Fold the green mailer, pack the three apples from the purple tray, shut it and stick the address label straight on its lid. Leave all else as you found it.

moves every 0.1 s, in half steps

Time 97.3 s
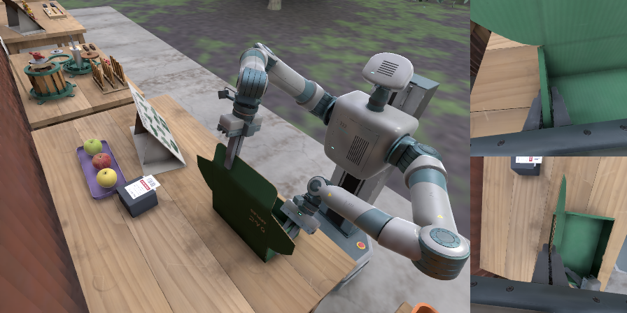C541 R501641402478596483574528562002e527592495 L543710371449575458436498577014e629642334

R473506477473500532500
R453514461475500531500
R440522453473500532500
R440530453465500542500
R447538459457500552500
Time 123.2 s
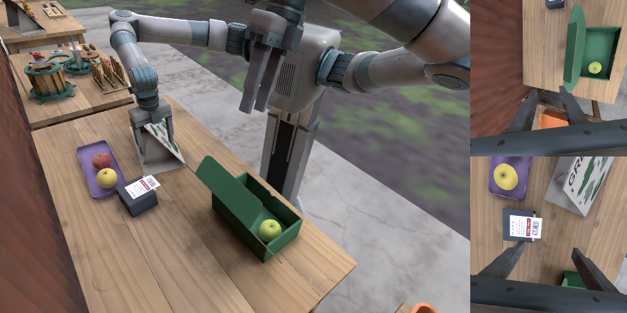C541 R432658441501600500578499563101e402575520 L511571371478594474560535573046e604537369

R334524513
R341530523
R349540539
R357550555e494530549
R366560573e496528555
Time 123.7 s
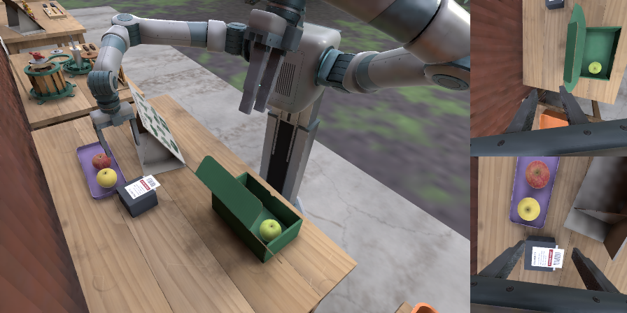C541 R400665446502600500578499563101e400581530 L511571371478594474560535573046e604537369

R371566584
R376570588
R377572590
R378574592
R386570589
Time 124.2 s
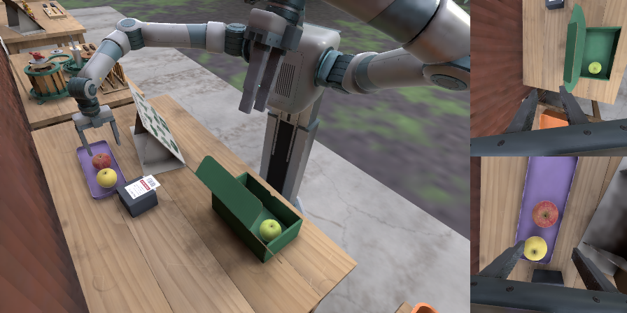C541 R373680464501600500578499563101e399589541 L511571371478594474560535573046e604538369

R417548564
R456524536
hold
hold
hold
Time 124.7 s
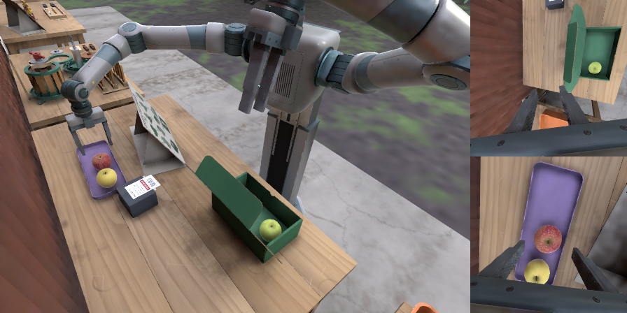C541 R362686472501600500578499563101e399593544 L511571371478594474560535573046e604538369

hold
hold
hold
R505496497
hold
hold
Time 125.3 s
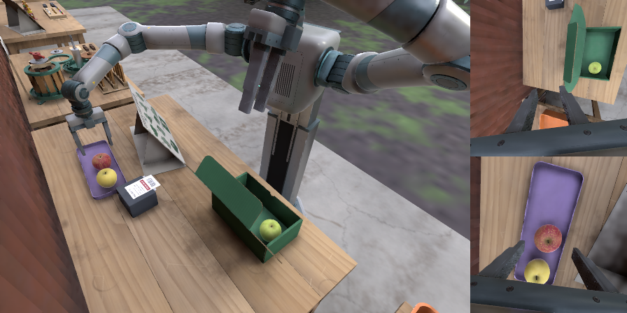C541 R362686471501600500578500563101e399592544 L511571371478594474560535573046e604538369

hold
R503498501
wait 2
R498534504
R493570504e501530473
R494602506
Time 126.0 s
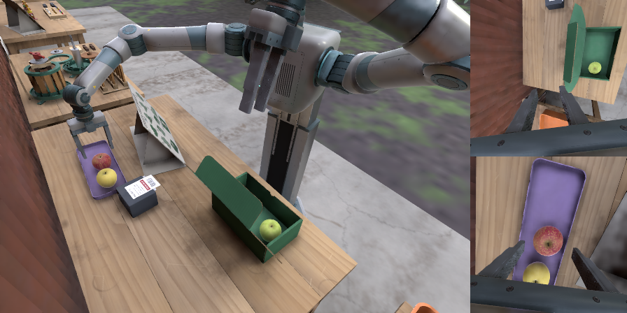C541 R362693472501600500578499562101e399595543 L511571371478594473560535573046e604538369

R495606503499500503500
R499590503
R501564502499500503494
R503536501
R503518501498500501494
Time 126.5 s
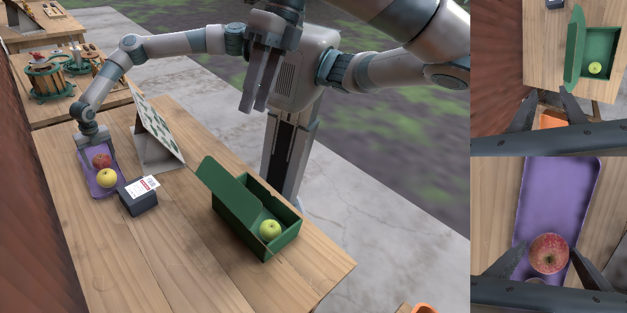C541 R361709472500600500578500562089e400603538 L511571371478594474560535573046e604537369

hold
R503500501500500500494
hold
R503498501500500500494
hold
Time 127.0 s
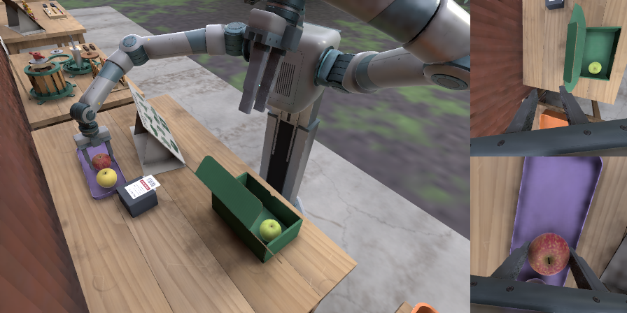C541 R361709472500600500578500562077e400603538 L511571371478594474560535573046e604537369

R503498501500500500494
hold
R503498501500500500494
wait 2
R503460501
R503420501
R502378499
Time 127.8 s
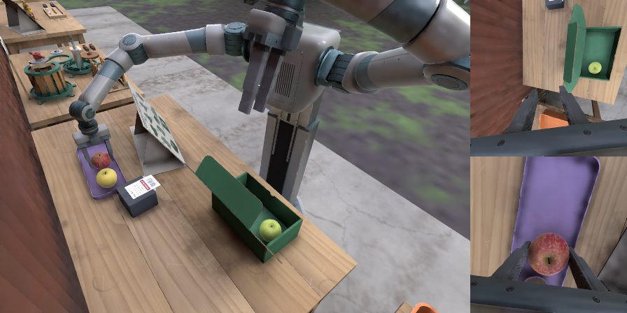C541 R361705472500600500578500563076e400601539 L511571371478594474560534573046e604537369

R509358496
R528360484e497434517
R554372465
R581392445
R603408428
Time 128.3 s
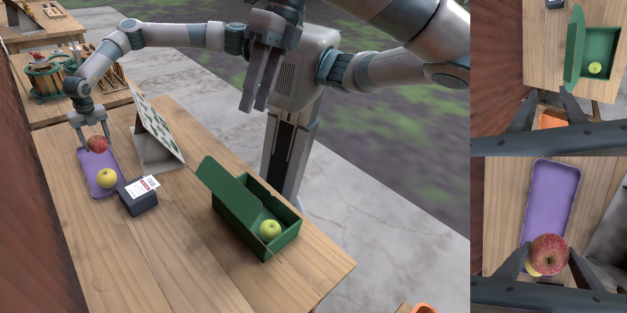C541 R368679467500600499578501562076e399588544 L511571371478594473560535573046e604537369

R618420418
R624426416e501462447
R632434423
R636442434
R645456448
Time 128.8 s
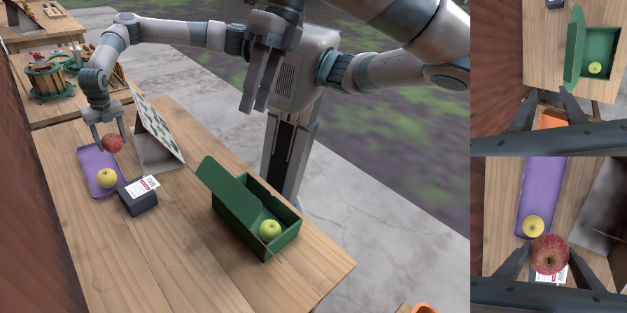C541 R393665451499600500578501562076e399581535 L511571371478594474560534573046e604538369

R652470462
R659484477
R663492486e505490449
R666496491e508486440
R668498490
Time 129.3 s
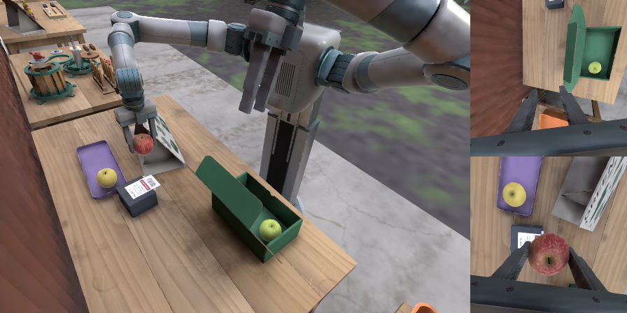C541 R425661446499600500578501562076e400578526 L511571371478594474560535573046e604537369

R669500492
R669498492
R669498492
R669498492e535496382
R668500493e544494373
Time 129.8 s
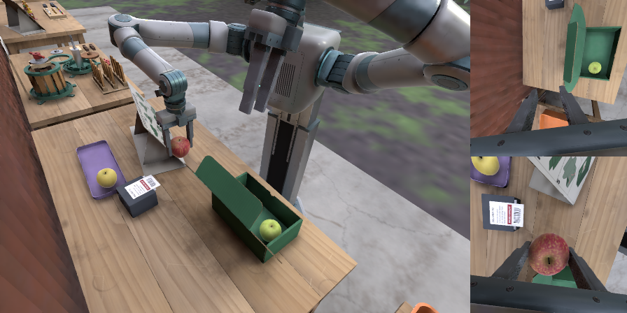C541 R459661444499600500578501562076e405576507 L511571371478594474560534573046e604537369

R668500493
R664502488
R660504479
R648510460e585514360
R636520442e593520368
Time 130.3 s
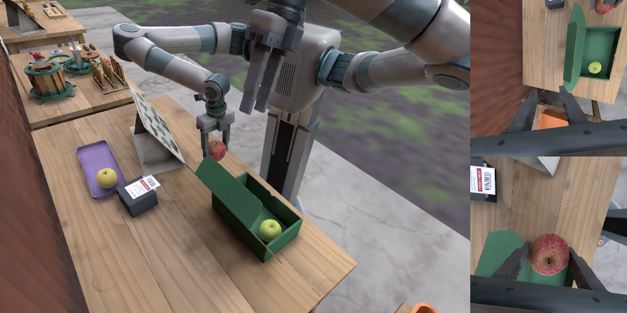C541 R492663441499600500578501562076e419576478 L512571370478594474560535573046e604537369

R621532418e601528377
R609540400
R603544387
R599546380
R596548380
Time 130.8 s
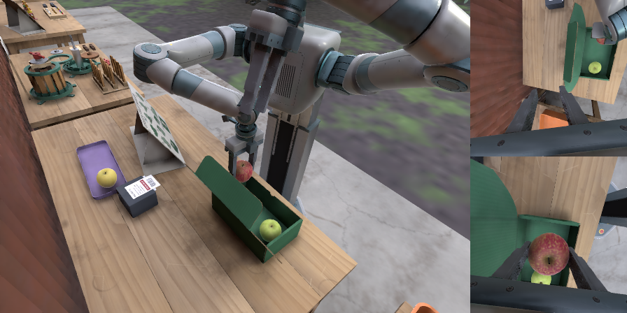C541 R516671421500600501578500562076e441584455 L512571370478594474559534573046e604538369

R590546386
R563532418
R534516456
R507504486
hold
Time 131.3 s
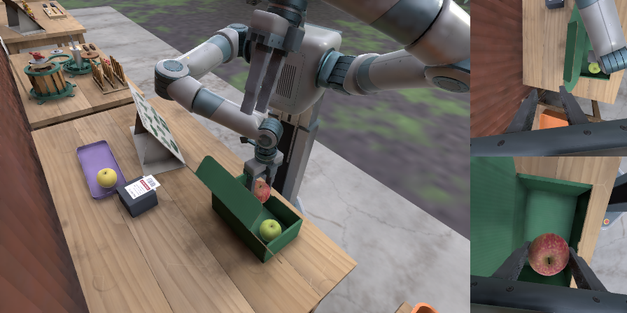C541 R528677405500600500578500562076e456590445 L512571370478594474559535573046e603538369

hold
hold
hold
hold
R498498504
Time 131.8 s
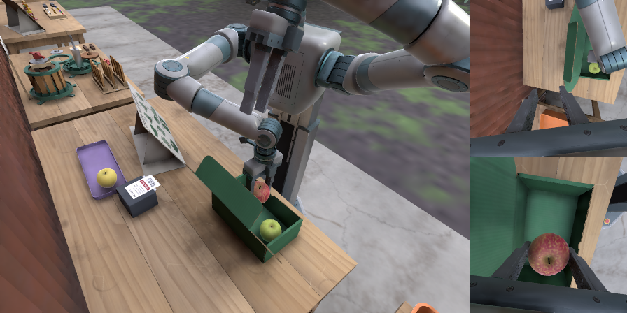C541 R528678405500600500578500562076e456590445 L512571370478594474559535573046e604538369

hold
hold
hold
hold
R499532503
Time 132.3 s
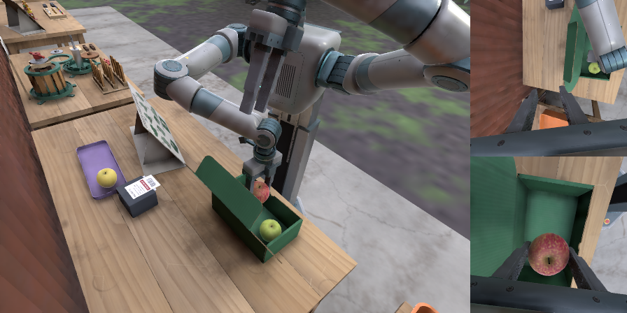C541 R528678405500600500578500562076e455590445 L512571370478594474559535573046e604538369

R497568502
R497600502
R497608502e516570499
R498610504e516570502
R498606504e517568503
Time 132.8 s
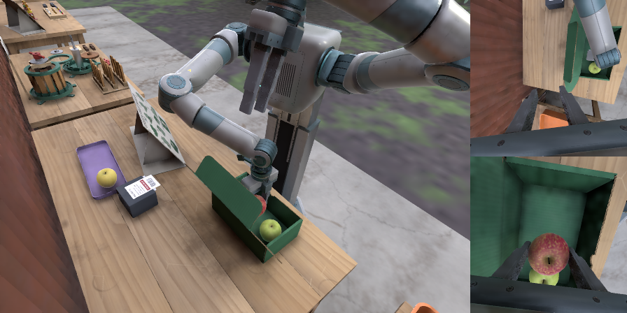C541 R527698405500600500578500562076e457602445 L512571370478594474560535573046e604537369

R498586504e514558503
R499560503
R499532503
R499516503500498500522
hold
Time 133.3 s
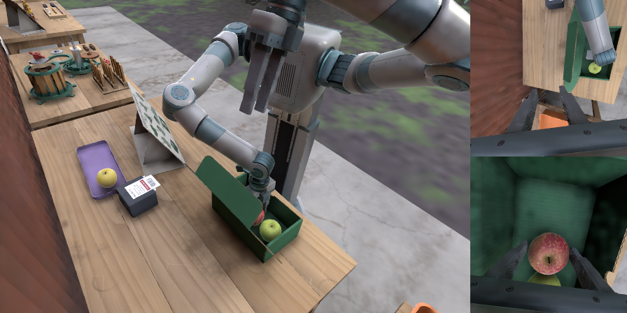C541 R527709405500600500578500563099e459610446 L512571370478594474559535573046e604537369

R499500503
hold
hold
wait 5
R502444506
R505390508
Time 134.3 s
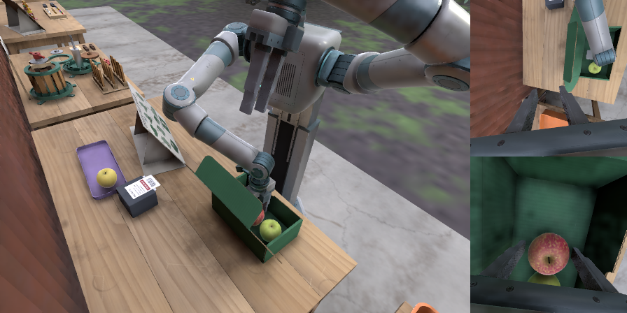C541 R527708405500600500578500563098e459609446 L512571370478594474559535573046e604537369

R507344510
R502338518
R478358539
R448384563
R417410588e403428564
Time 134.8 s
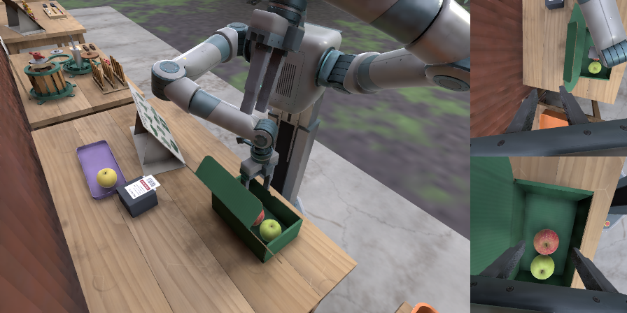C541 R524679410500600500578500563098e451590448 L512571370478594474559535573046e604537369

R399428605
R388438617
R385446621
R383446617
R380448609
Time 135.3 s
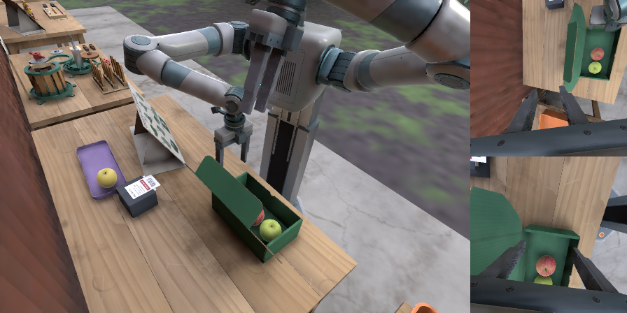C541 R502665432500600499578500563098e427579467 L512571370478594474560535573046e604536369

R371454592e404466642
R362464571e413470648
R350476541
R341484516
R333490497
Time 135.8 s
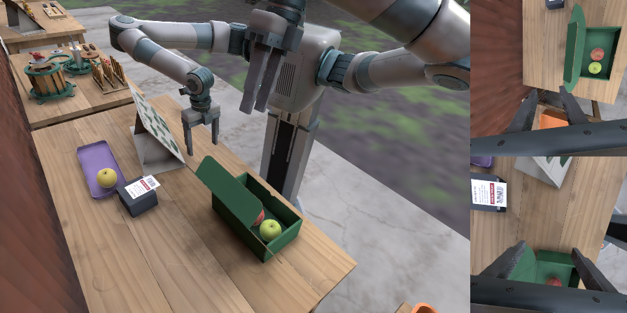C541 R474658444501600500577500563098e409574497 L511571371478594474559535573046e604537369

R330492489
R328494486
R328496486e480504575
R329502488
R333510493
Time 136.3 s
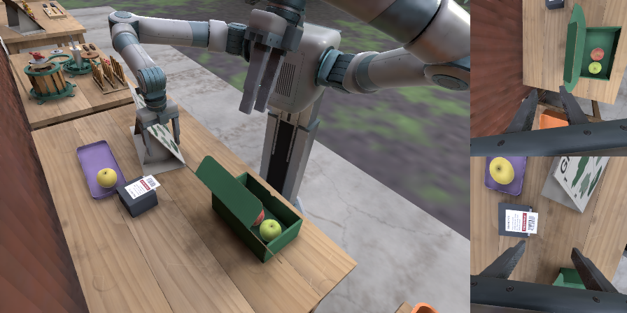C541 R438657440501600501578499563098e402575516 L511571371478594474559535573046e604537369

R338526501
R343546509
R347564519
R351576524e494540528
R352584530
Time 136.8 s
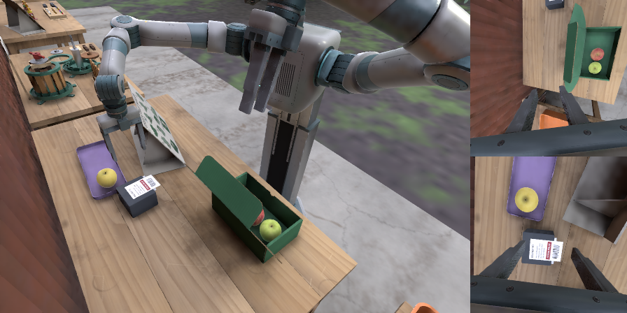C541 R406667442501600500578499563098e400582525 L511571371478594474560535573046e604537369

R355586530
R355586530
R362582531
R402558521
R448532512
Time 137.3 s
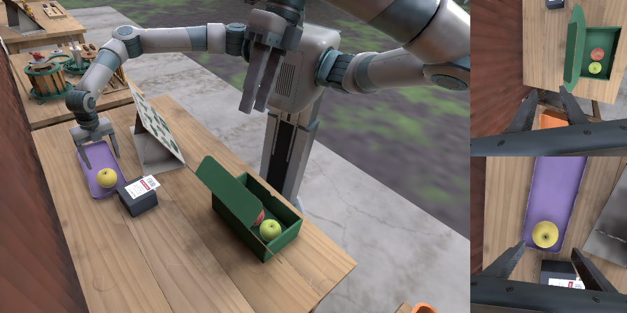C541 R377683447501600500578499563098e400592526 L511571371478594474560535573046e604537369

hold
hold
hold
hold
hold
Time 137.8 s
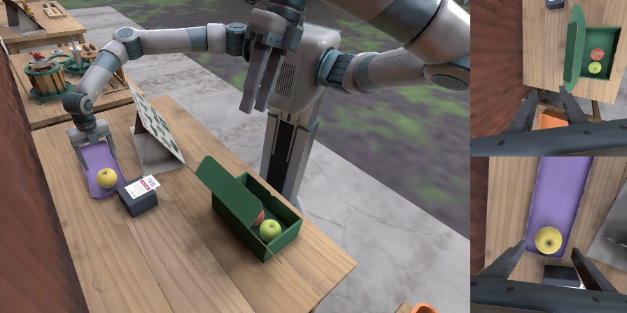C541 R375685448500600500578500563098e400592526 L511571371478594474560535573046e604537369

R502500499
R503500498
R505498497
hold
hold
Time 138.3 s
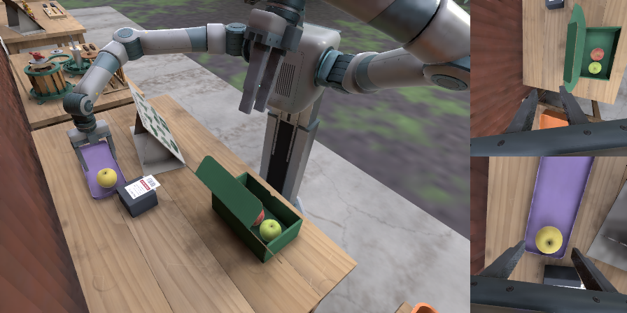C541 R375685447500600500578500563098e400593525 L511571371478594474560535573046e604537369

hold
hold
R501538502
R501578502
R502612503
R503614501
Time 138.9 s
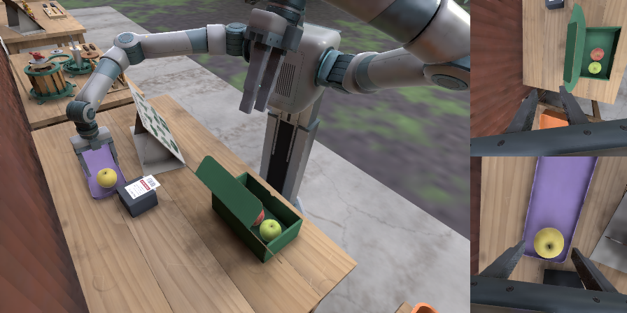C541 R375695447500600500578499563098e401598523 L511571371478594474560535573046e604537369

R501592502
R503564501498500501494e509534477
R503534501
R502518503498500501494
R501506502498500501494
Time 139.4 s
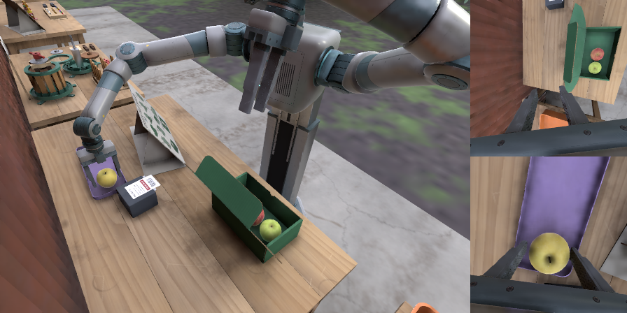C541 R375709447500600500578500563091e402605520 L511571371478594474560535573046e604537369

hold
R501498502500500500494
R503498501
R503498501500500500494
hold
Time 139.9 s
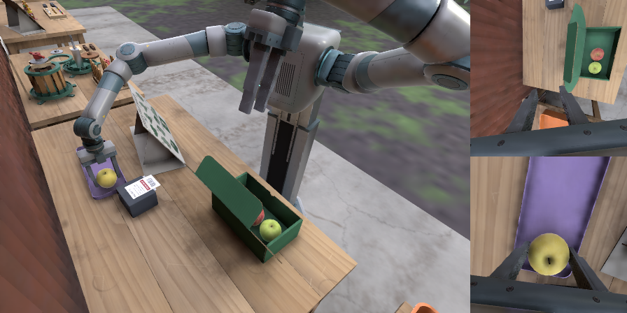C541 R375709447500600500578500563079e402605520 L511571371478594474560535573046e604537369

hold
hold
R503464501500500500494
R503428501
R500388500
R504368499
